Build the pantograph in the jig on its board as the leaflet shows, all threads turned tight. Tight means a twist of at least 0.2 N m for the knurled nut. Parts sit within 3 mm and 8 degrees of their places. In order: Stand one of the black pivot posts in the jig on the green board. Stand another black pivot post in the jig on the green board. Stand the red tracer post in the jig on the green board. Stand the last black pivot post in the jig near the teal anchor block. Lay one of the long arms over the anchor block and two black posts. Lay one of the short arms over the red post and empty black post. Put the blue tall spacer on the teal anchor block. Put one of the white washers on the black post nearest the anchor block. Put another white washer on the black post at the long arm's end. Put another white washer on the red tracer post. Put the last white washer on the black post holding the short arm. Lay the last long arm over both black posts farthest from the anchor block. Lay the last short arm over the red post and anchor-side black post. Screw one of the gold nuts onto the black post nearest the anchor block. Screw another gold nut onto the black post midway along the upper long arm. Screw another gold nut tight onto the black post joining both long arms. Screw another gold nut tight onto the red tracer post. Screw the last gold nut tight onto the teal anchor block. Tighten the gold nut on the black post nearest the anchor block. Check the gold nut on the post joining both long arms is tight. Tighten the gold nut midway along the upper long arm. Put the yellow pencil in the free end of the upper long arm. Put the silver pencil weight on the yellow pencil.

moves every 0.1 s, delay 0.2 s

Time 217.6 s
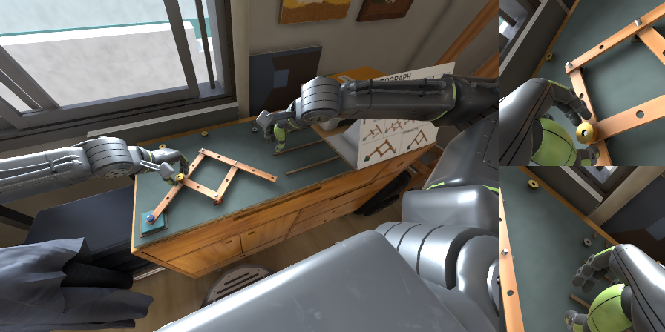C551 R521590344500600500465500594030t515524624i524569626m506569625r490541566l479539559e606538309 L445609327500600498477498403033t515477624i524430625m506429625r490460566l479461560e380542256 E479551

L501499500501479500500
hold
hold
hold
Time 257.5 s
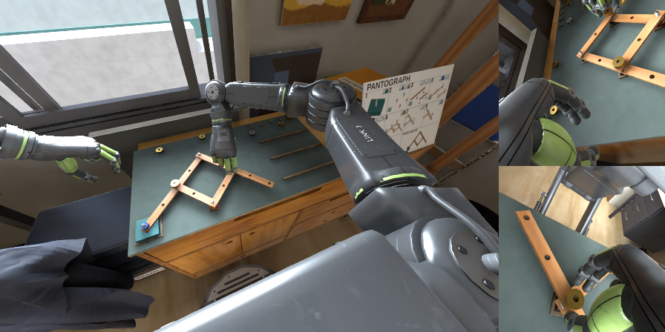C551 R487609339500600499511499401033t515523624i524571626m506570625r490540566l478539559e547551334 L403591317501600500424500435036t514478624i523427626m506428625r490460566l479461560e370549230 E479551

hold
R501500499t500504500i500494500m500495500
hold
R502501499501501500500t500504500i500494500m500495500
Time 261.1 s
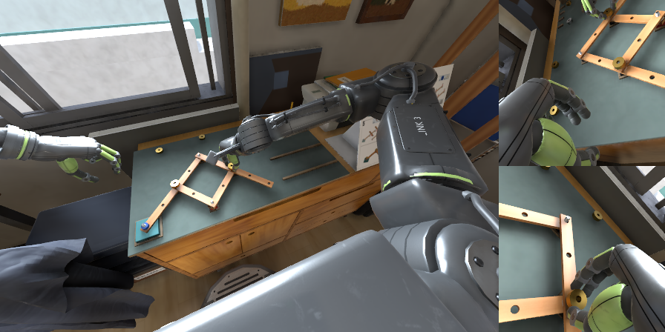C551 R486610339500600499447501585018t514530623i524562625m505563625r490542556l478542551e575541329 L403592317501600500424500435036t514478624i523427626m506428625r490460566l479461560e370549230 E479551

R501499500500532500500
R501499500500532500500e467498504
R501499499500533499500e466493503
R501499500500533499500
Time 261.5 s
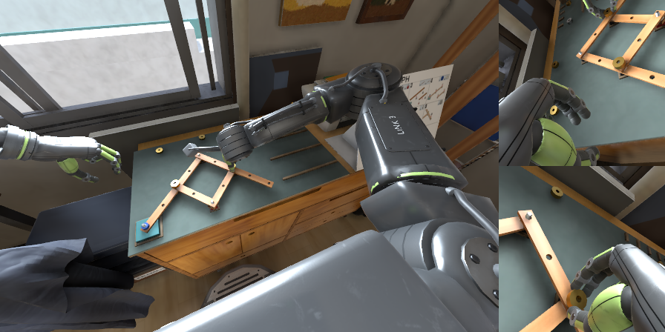C551 R487611339499600499493501600018t514530623i524562625m505563625r490542556l478542551e562542332 L403592317501600500424500435036t514478624i523427626m506428625r490460566l479461560e370549230 E479551

R501499500500532500500
R502499499500531500500e472495498
R502499499500522500500
R501499500500510500500t504518495i498489497r500501500
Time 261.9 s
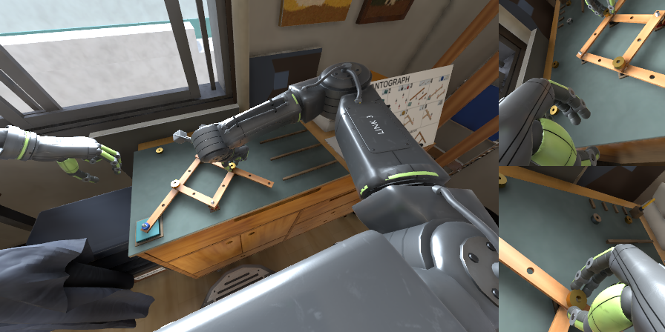C551 R487611339500600499541501591018t514530623i524562625m505563625r490542556l478542551e549542333 L403592317501600500424500435036t514478624i523427626m506428625r490460566l479461560e370549230 E479551

hold
hold
R501499499
hold
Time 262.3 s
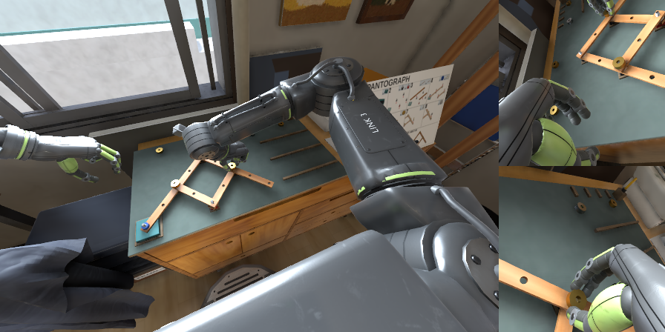C551 R487610340500600499554501584018t515529624i524562626m505562625r490543556l478542551e544540333 L403592317501600500424500435036t514478624i523427626m506428625r490460566l479461560e370549230 E479551

Rt502512497i499493498m500495498
R501498499500498500500t500503499i500498499m500499499
R501498499500497500500t500498500i500502500m500501500e500494499
R502498500500497500500t500497500i500504500m500503500e501494499
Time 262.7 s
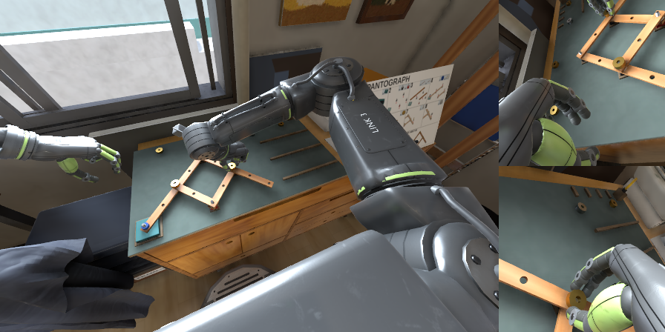C551 R487610339500600499554501584018t515529624i524562626m505562625r490543556l478542551e544540333 L403592317501600500424500435036t514478624i523427626m506428625r490460566l479461560e370549230 E479551

R502498500500490500500t500494500i500509500m500506500r500499501l500500501
R501499500500470501500t500494500m500507500r500498503l500499504
R501500500500452501500t500497500i500505500m501505500r500499503l501497504
R502499499500444500500t501500500i500501500m501502500r500499506l500499504e549493496
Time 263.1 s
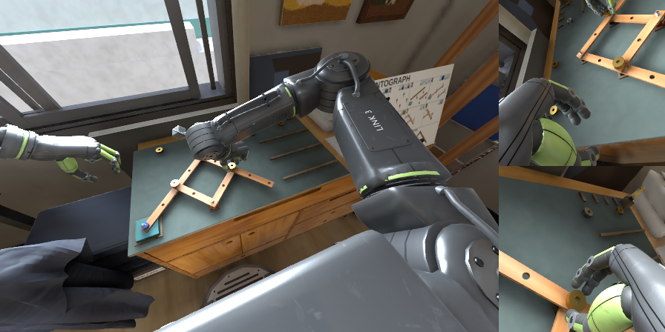C551 R487610340500600499541501591029t515524624i524568626m505567625r490542557l478542551e546538332 L403591317501600500424500435036t514478624i523427626m506428625r490460566l479461560e370549230 E479551

R502498499501443500500t500501500r500499505
R501499498500444501500t500501500r500500504l500500502e551499490
R501499498500447501500r500500502l501500502
R501499499500454501500r500500502e530495489
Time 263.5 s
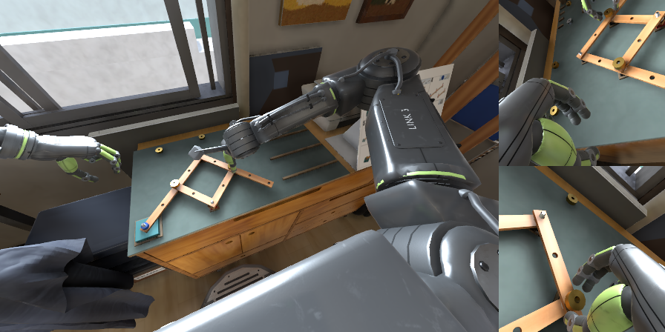C551 R486610339501600499461501592033t515523624i524571626m506571625r490541563l478540556e565536331 L403591317501600500424500435036t514478624i523427626m506428625r490460566l479461560e370549230 E479551

R501500500500460500500l500500502e516485491
R500499500500465500500l500500502
R500497500500469501500r500500501
R501498500500472501500e502504500
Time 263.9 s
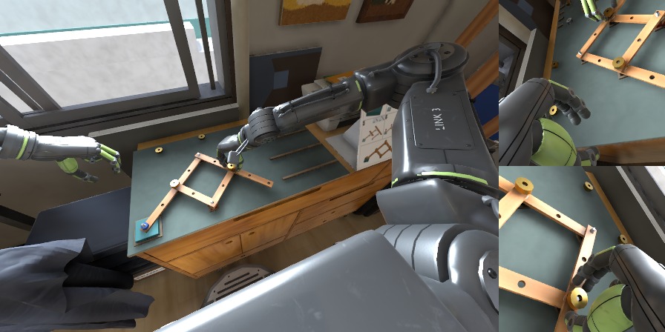C551 R486610339501600499412501548033t515523624i524571626m506571625r490541565l478540558e578533326 L403591317501600500424500435036t514478624i523427626m506428625r490460566l479461560e370549230 E479551

R501499500501474501500l501499501e505522503
R501500499500472500500e506536505
R502500499500468500500e503540505
R502499499500466501500
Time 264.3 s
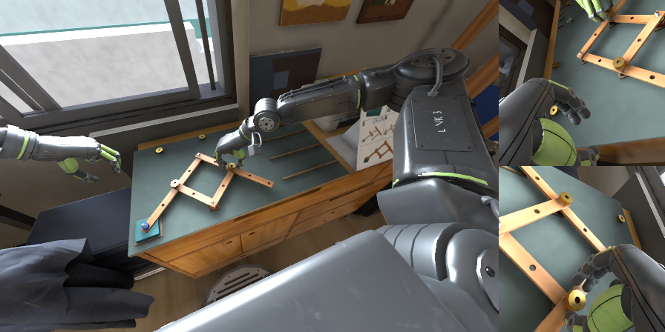C551 R486610339500600500400500508033t515523624i524571626m506571625r490541566l479539560e580535326 L403592317501600500424500435036t514478624i523427626m506428625r490460566l479461560e370549230 E479551

R501499499500460500500
R500499498501452500500
R500499498500446500500e459512512
R501499499500443500500
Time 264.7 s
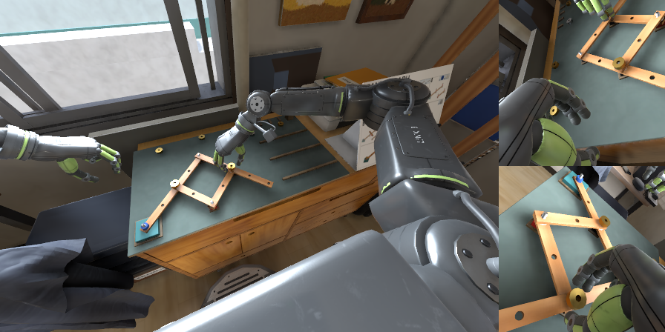C551 R487610339500600500411500454033t515523624i524571626m506571625r490541566l479539560e577548329 L403592317500600500424500435036t514478624i523427626m506428625r490460566l479461560e370549230 E479551

R501499499501443500500e446502509
R501500499501443500500
R501499500501456499500
R501499500500478499500
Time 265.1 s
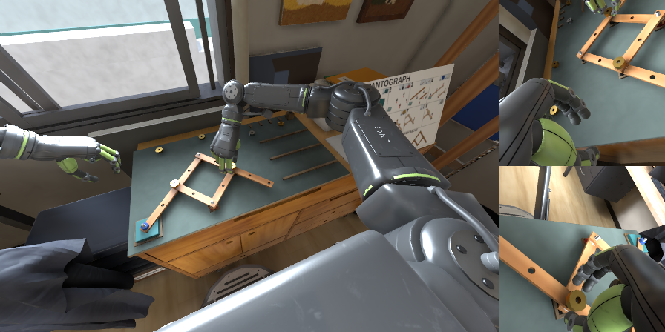C551 R487610339499600500475499403033t515523624i524571626m506571625r490541566l479539560e559552333 L403591317501600500424500435036t514478624i523427626m506428625r490460566l479461560e370548230 E479551

R503499500
hold
R502499500501500500500
Rt500504500i500494500m500495500
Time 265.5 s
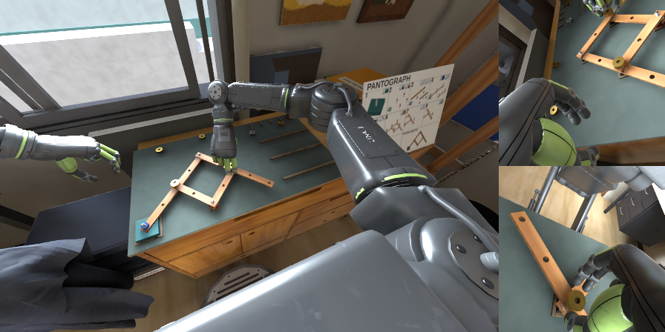C551 R487609339500600499505499400033t515523624i524571626m506571625r490541566l479539560e548552334 L403591317501600500424500435036t514478624i523427626m506428625r490460566l479461560e370549230 E479551

R501500499501501500500
Rt500504500i500494499m500495500
R502500500501501500500t500504500i500494499m500495500
Rt500499500i500494500m500495500
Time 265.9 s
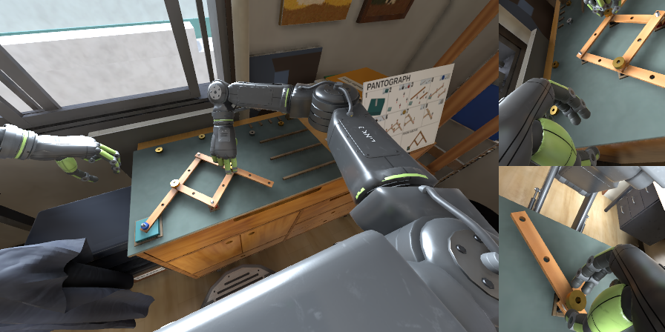C551 R487610339500600500504500400025t515526624i524566626m506566625r490541566l479539560e548552334 L403591317501600500424500435036t514478624i523427626m506428625r490460566l479461560e370549230 E479551

R501499499500501500500m500498500
R501499499500502500500t501507499i499499500m500498499r500500499l500500499
Rt502516496i498497498m500496498r500500497l500500497
R501500500500505500500t502516496l501500497
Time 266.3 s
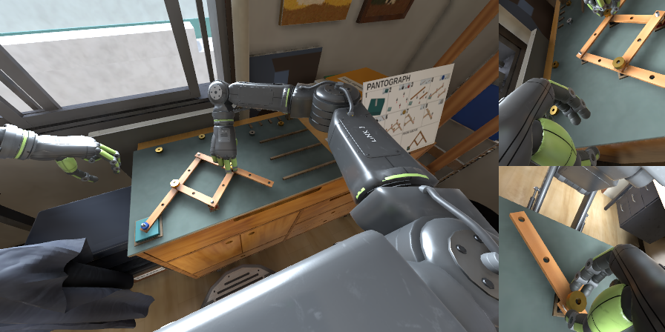C551 R487610339500600500503500400022t515525624i524561626m506563625r490541566l479539560e549552334 L403591317501600500424500435036t514478624i523427626m506428625r490460566l479461560e370549230 E479551

R501499500500511500500i499495498m500494498r500500497e508497500
R501499499500518500500t501513497i499492498m500492497r500500497l501501497
R501499499500527500500
R501499499500533501500t501514497r500500497
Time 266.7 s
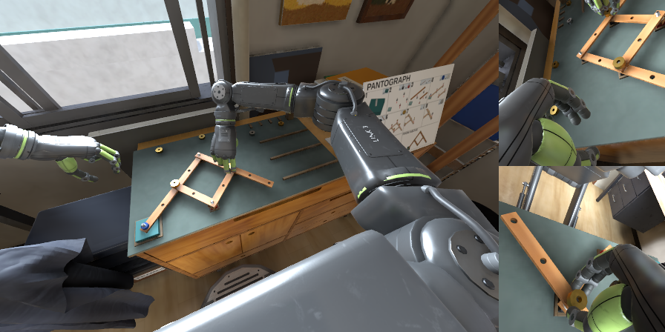C551 R487610339500600501491501400019t515529624i524563625m506564625r490540563l479539557e551552333 L403591317501600500424500435036t514478624i523427626m506428625r490460566l479461560e370549230 E479551

R501499499500534501500t502515496m499492497r500500497l500500498e531497497
R501499500500534501500l500500498
R501499500500534501500t502516496r500501497l500500498
R501499499500534501500t502516495l500501498
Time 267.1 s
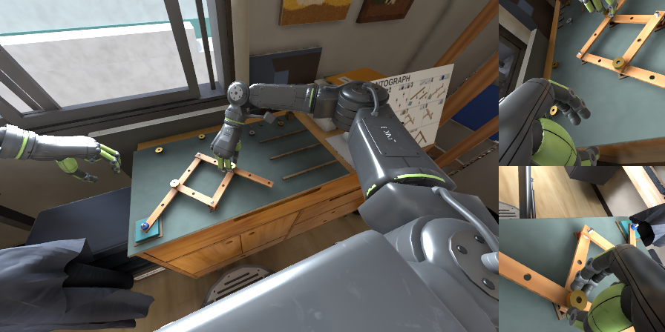C551 R487610339500600501445501416019t514529624i524562625m506563625r490540559l479540554e562552333 L403591317501600500424500435036t514478624i523427626m506428625r490460566l479461560e370549230 E479551

R501499499500533500500i499492497e524491493
R501499500500533500500
R500499500500534501500r499501499l500501499
R501499500500534501500t502517495i498491497m500490496
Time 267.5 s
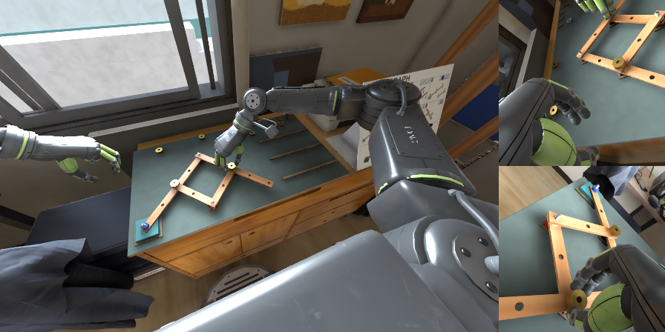C551 R487610339501600500411501454018t515529624i524562625m506563625r490541557l479541551e575549330 L403591317501600500424500435036t514478624i523427626m506428625r490460566l479461560e370549230 E479551

R501499500500533500500r500501499e511479494
R501499500500533500500r500501499
R501500499500532500500e503486497
R501500499500532500500e501503500
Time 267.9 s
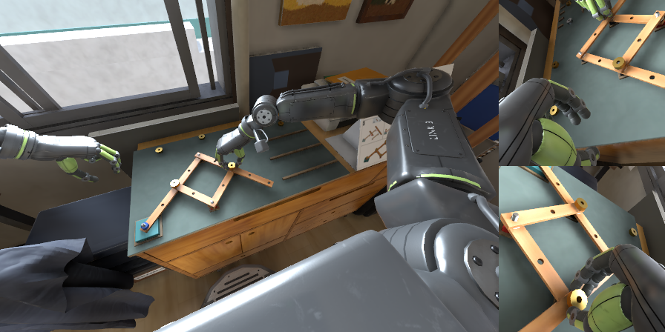C551 R487610339500600501400500502018t515529624i524562625m506563625r490542556l478542551e581542327 L403591317501600500424500435036t514478624i523427626m506428625r490460566l479461560e370549230 E479551

R501499500500533500500
R501499501500534501500t503519494
R501499501500535501500
R500499500500535501500
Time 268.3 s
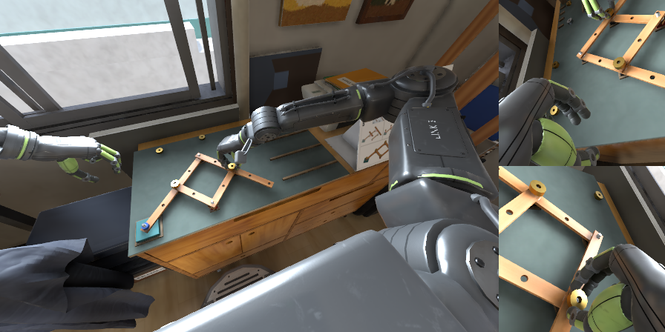C551 R487611339501600500412501548018t515529624i524562625m506563625r490543556l478542551e582541326 L403592317501600500424500435036t514478624i523427626m506428625r490460566l479461560e370549230 E479551

R500499500500534500500e476502509
R501499500500534500500
R501499500500535500500
R501499500500535500500e465501507
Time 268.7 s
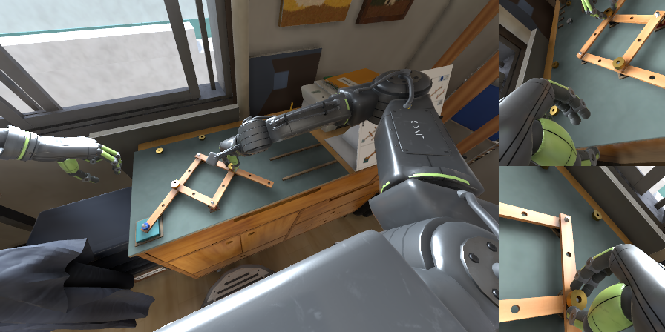C551 R487611339500600500448500585018t515529624i524562625m506563625r490543556l478542551e575544329 L403592317501600500424500435036t514478624i523427626m506428625r490460566l479461560e370549230 E479551

R501499500501534500500
R501499500501534500500e464496504
R501499500500534500500
R502499500500534500500
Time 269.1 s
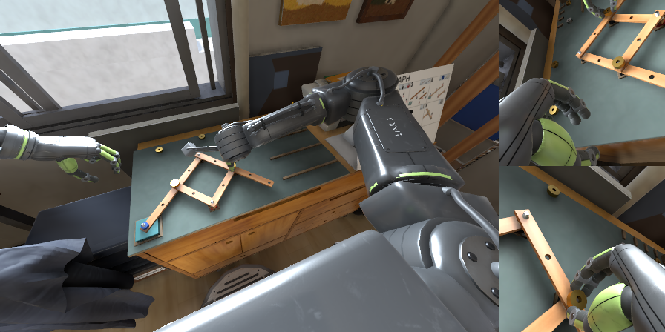C551 R487610339500600500497500600018t515529624i524562625m506563625r490543556l478542551e562544333 L403591317501600500424500435036t514478624i523427626m506428625r490460566l479461560e370549230 E479551

R502500500500534500500e471497500
R502499500500530500500e473486498
R502499500500517500500
hold
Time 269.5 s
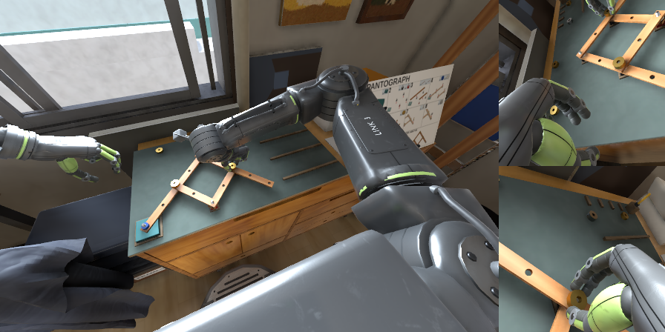C551 R487610339500600500546500589018t515529624i524562625m506563625r490543556l478542551e548544333 L403592317501600500424500435036t514478624i523427626m506428625r490460566l479461560e370549230 E479551

hold
hold
hold
hold
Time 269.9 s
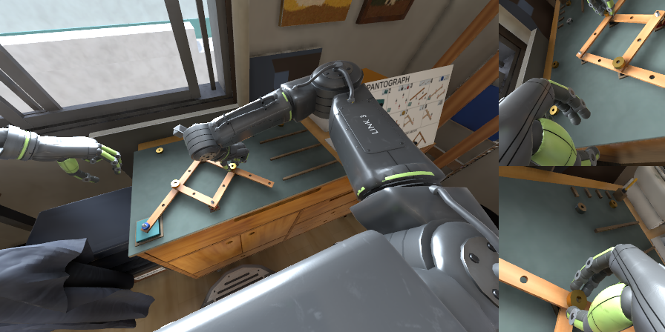C551 R487611340500600500554500584018t515529624i524562625m506563625r490543556l478542551e545542333 L403592317501600500424500435036t514478624i523427626m506428625r490460566l479461560e370549230 E479551

R501499499501499500500t501510497i499495498m500495498
R501498499501498500500t501500500i500500501m500499500
R501498500500497500500t500498500i500502500m500502500
R501499500500493500500t500496500i500504500m500504500
R501499499500474500500t499495500i500507500m500507500r500499502l500499501e516491499
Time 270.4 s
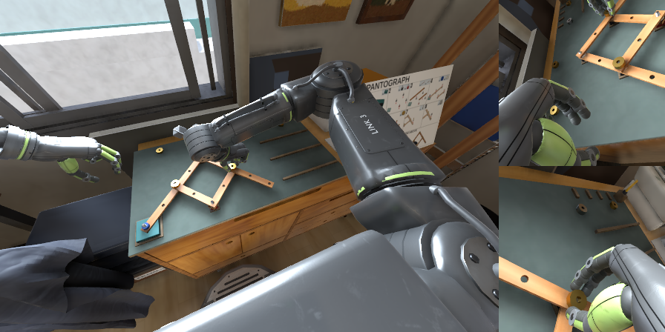C551 R487611339500600500553500585020t515528624i524562625m506563625r490543556l478542551e545542333 L403592317501600500424500435036t514478624i523427626m506428625r490460566l479461560e370549230 E479551

R501499499500455500500t499495500i500507500m500506500r500498506l501498505
R501499499500447500500t500498500i499504500r500499504l500499504
R501499499500445500500m500501500r500499503l501498504e552495494
R501499499500444500500t500501500r500499505l500499504
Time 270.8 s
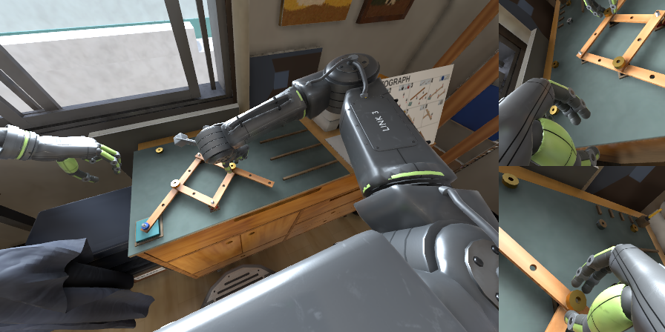C551 R487610340500600500518500598031t515523624i524569626m506569626r490541558l478541552e553538333 L403592317501600500424500435036t514478624i523427626m506428625r490460566l479461560e370549230 E479551

R501499499500445500500l501499504e547497488
R501499499500451500500r500500504l500501503
R500498499500458501500l500500502e520487490
R500498499499463501500r500500501l500500501
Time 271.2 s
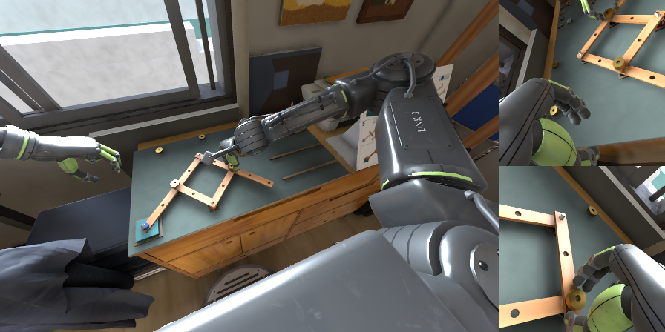C551 R487611339501600500440501580033t515523624i523570625m506571625r490540564l478539558e573537329 L403592317501600500424500435036t514478624i523427626m506428625r490460566l479461560e370549230 E479551

R501498500500469500500
R501499500500472500500
R500499500500473500500e505513502
R500499500500471501500e508532504
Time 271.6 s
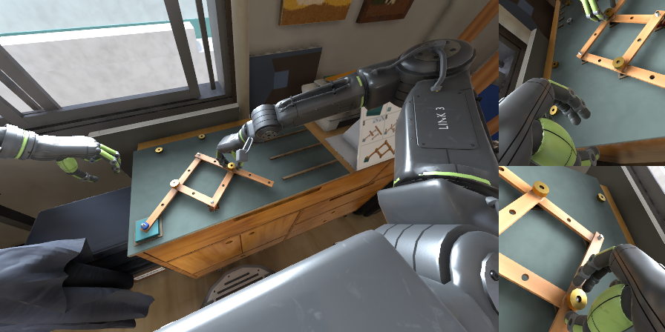C551 R487610339501600500406501535032t515523624i523570625m506571625r490540566l478539559e579531326 L403591317501600500424500435036t514478624i523427626m506428625r490460566l479461560e370549230 E479551

R502500499500468500500e505542505
R502499499500466500500e496541506
R501499499500460500500e485536508 Le500499501
R501499498500452500500
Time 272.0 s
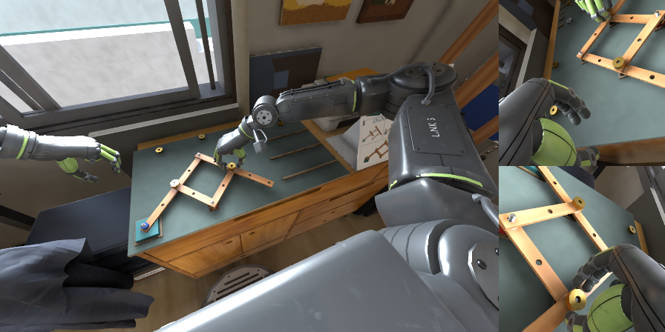C551 R486610339501600500400501492032t515523624i523570625m506571625r490540566l478539559e581542327 L403591317501600500424500435036t514478624i523427626m506428625r490460566l479461560e370549230 E479551

R501499499500447500500
R500499499501445500500
R500500499501444500500e448500509
R501500499501444499500
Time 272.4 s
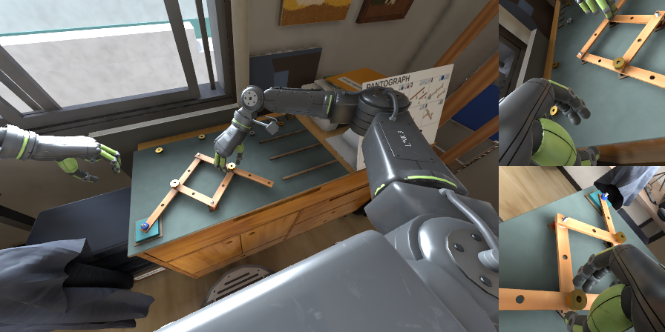C551 R487610339500600500427500432032t515523624i523570625m506571625r490540566l478539559e570554331 L403591317500600500424500435036t514478624i523427626m506428625r490460566l479461560e370549230 E479551

R502498500501461499500e461492503
R502498500501483499500
R502499500501496499500
hold
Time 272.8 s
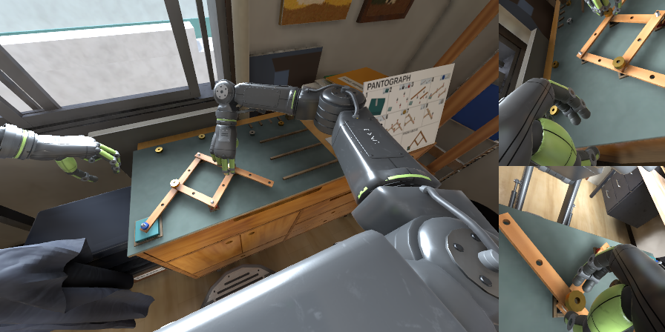C551 R487609339499600500493500400032t515523624i523570625m506571625r490540566l478539559e552553333 L403591317501600500424500435036t514478624i523427626m506428625r490460566l479461560e370548230 E479551

hold
hold
Rt500505500i500495500m500495500
R501500500500501500500
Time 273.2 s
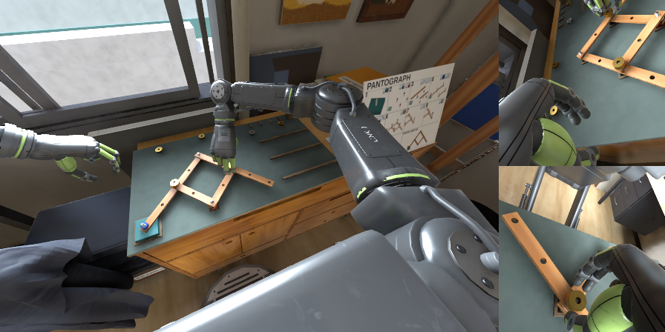C551 R487609339500600500496500400032t515523624i523570625m506571625r490540566l478539559e550552334 L403591317501600500424500435036t514478624i523427626m506428625r490460566l479461560e370548230 E479551

Ri500495500m500495500
R502500499500501500500t500504500i500495500m500494500
R502499499500502500500t500499500i500495500m500495500
Ri500495500m500497500
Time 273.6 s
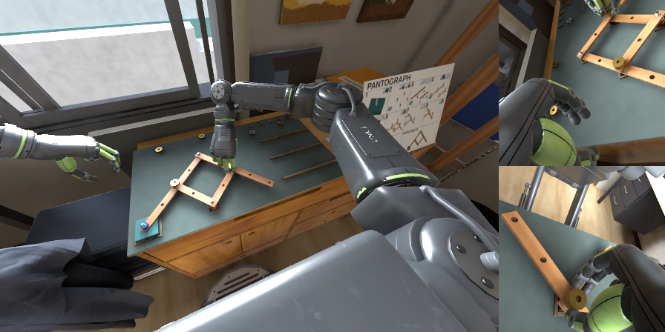C551 R487610339500600500495500400023t515527624i523565625m506565626r490540566l478539559e550552334 L403591317501600500424500435036t514478624i523427626m506428625r490460566l479461560e370548230 E479551

Rt501505499i500499500m500498499
R501499500500502501500t501515497i499497499m500495498r500501498l501501498
R501499500500508501500t502522494i499494497m500492496r500500497
R501499499500515500500t502521493i499491496m500490495l501500497
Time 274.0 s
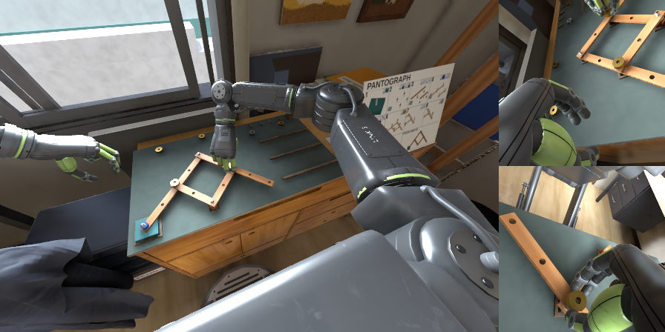C551 R487610339500600500493500400021t515526624i524562626m506563626r490540566l478539559e551552334 L403591317501600500424500435036t514478624i523427626m506428625r490460566l479461560e370548230 E479551

R501499499500523500500t502521493i499489496m499488495r500500497l500500498
R501499499500529500500t502514496i499493498m499491496r500500497l500500498
R501499499500532501500m499491497r500500497l500500498e528499497
R501499499500533501500r500500497l501501498
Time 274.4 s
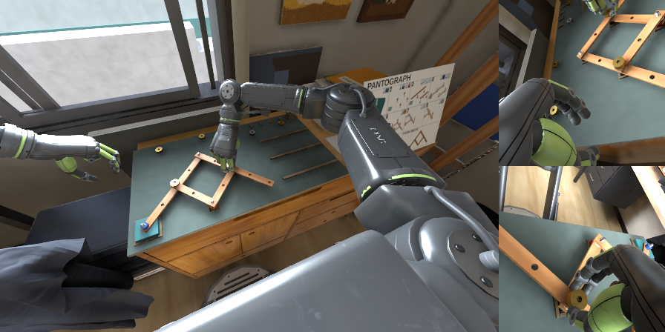C551 R487610339500600500466500406018t514529624i524561625m506563626r490540562l479540556e556553333 L403591317501600500424500435036t514478624i523427626m506428625r490460566l479461560e370548230 E479551

R501499500500533501500l501501498
R501500500500533500500r500501497l500501498e527494494
R501499500500534500500l500500498
R501499499500533500500t502515496m500490496l500500498
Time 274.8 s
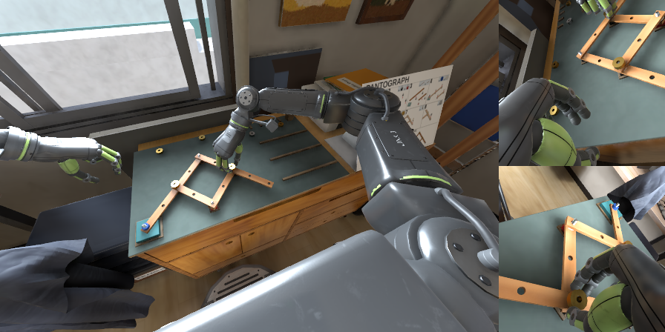C551 R487611339500600500426500433018t515529624i524562625m506563626r490540559l479540554e569554331 L403592317501600500424500435036t514478624i523427626m506428625r490460566l479461560e370549230 E479551

R501499500500533501500t502514496m500491496r499501498l500501498
R501499500500533501500e517484493
R501499500500534500500r500501499
R500499499500534500500
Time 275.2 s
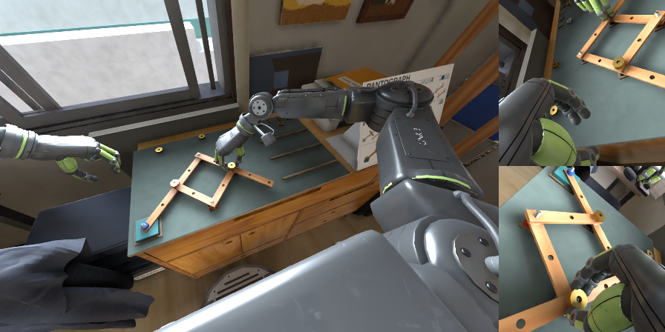C551 R487610339500600500403500477018t515529624i524562625m506563626r490541556l478541551e579549328 L403591317501600500424500435036t514478624i523427626m506428625r490460566l479461560e370549230 E479551

R501499499500533500500e503494498
R501499499500532500500
R501500500500533500500
R500499500500533500500t503515496r499501500
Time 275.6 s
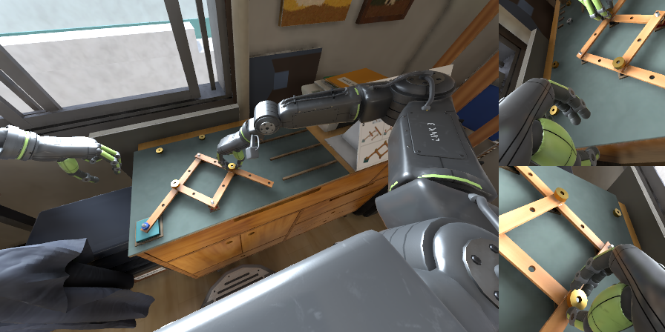C551 R487611339501600500403501526018t515529624i524562625m506563625r490542556l478542551e583544326 L403592317501600500424500435036t514478624i523427626m506428625r490460566l479461560e370549230 E479551

R500499501500534501500t503516496
R501499501500534501500t503515496
R501499500500533500500t502516496
R501499500500533500500t502515496
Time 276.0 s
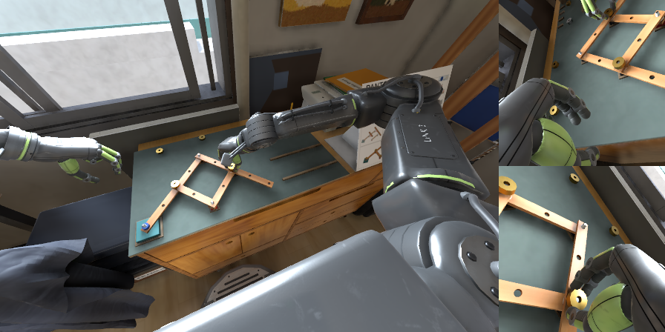C551 R487611339500600500428500569018t515529624i524562625m506563625r490543556l478542551e580546328 L403592317501600500424500435036t514478624i523427626m506428625r490460566l479461560e370549230 E479551

R501499500500534500500t502516495
R501499500500534500500t502515496e469500508
R501499500500534500500t502516495
R501499500501533500500t503518495i498492498m499490496e467497505
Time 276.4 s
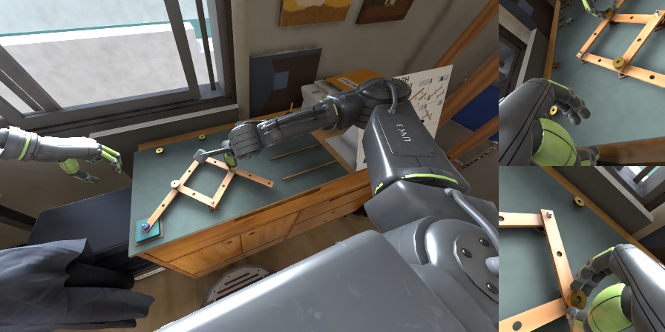C551 R487611339500600499470501595018t515529624i524562625m506563625r490543556l478542551e570548331 L403592317501600500424500435036t514478624i523427626m506428625r490460566l479461560e370549230 E479551

R501499500501533500500t503516495i498493498
R501499500500533499500t503518495i498492498e468497502
R502499500499534500500t503520494i499491497m500489496e466486499
R502499500500532500500t502515496i499493498m500492497e468478497
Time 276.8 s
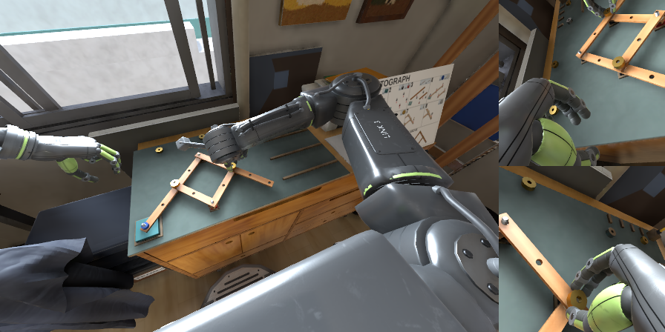C551 R487610340500600500519500598018t515529624i523562625m506563625r490543556l478542551e556547334 L403591317501600500424500435036t514478624i523427626m506428625r490460566l479461560e370549230 E479551

R502499500501520500500
R502499500500508500500
Ri499494498
hold
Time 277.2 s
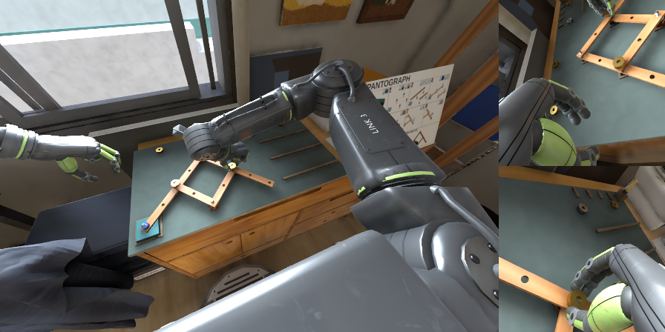C551 R487610340500600500554500584018t515529624i524561625m506563626r490543556l478542551e545541333 L403591317501600500424500435036t514478624i523427626m506428625r490460566l479461560e371549230 E479551

hold
Rt502517495i499493498m500491496
R501499499501499500500t501512497i499495499m500493498
R501499499501498500500t500504499i500499499m500498499
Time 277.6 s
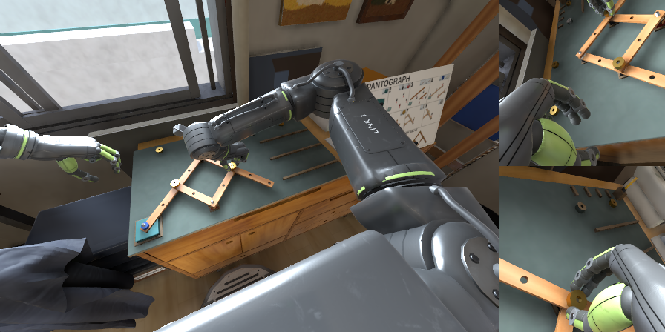C551 R487610340500600499555501584018t515529624i524561625m506563626r490543556l478542551e545541333 L403591317501600500424500435036t514478624i523427626m506428625r490460566l479461560e370549230 E479551

R501498500500497500500t500499500i500501500m500501500
R501499500500497500500t500497500i500503500m500503500
R501499500500491500500t500495500i500506500m500506500e506493500
R501499500500472500500t500494500i500508500m500507499r500498503l500499501
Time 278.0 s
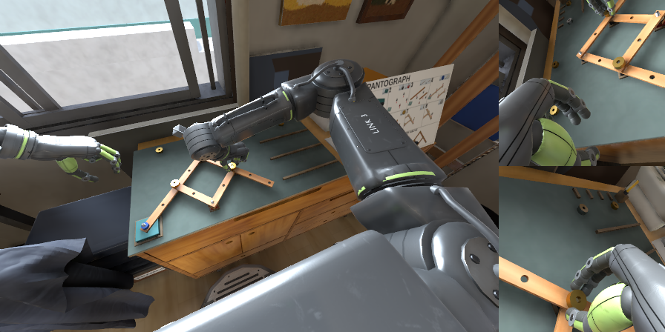C551 R487610340500600500552500586022t515527625i524563625m506564626r490543556l478542551e545541333 L403591317501600500424500435036t514478624i523427626m506428625r490460566l479461560e370549230 E479551

R501499499500453500500i500506500r500498506l501498505
R502499498500445500500t500499500m500502500r500499505l500498504e548492496
R502498499500443500500t500501500r500500503l501498504
R501498499500444500500t500502500r500500502l500499505e552498490
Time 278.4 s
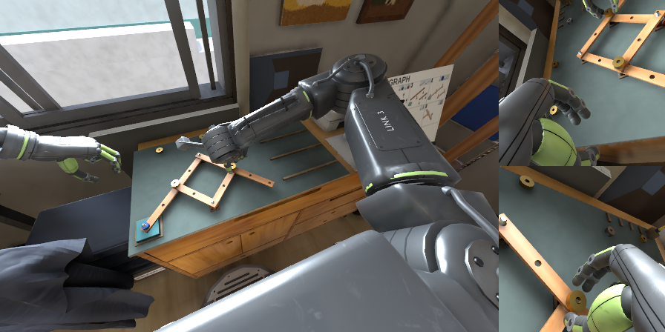C551 R487611340501600500504500600035t515521625i524570625m507571625r490541560l479540554e554539333 L403592317501600500424500435036t514478624i523427626m506428625r490460566l479461560e370549230 E479551

R500499499500446501500r500500502
R500499499500453501500r500500502e532496489
R501500499499459500500r500500502e517487491
R500498499499464500500r500500502
